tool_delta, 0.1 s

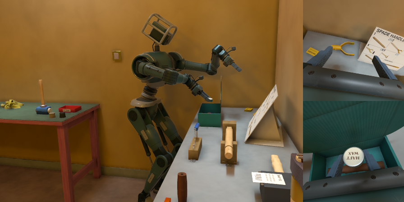R 379 371 1889, 73 66 -18, -25 1 -97, 54. L 608 186 1955, 68 67 -31, -34 -9 -94, 110. Base. Camera 533, -1 19 98, 100 3 0

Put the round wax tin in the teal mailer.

R495450508501493500490 L500500500 B500500500
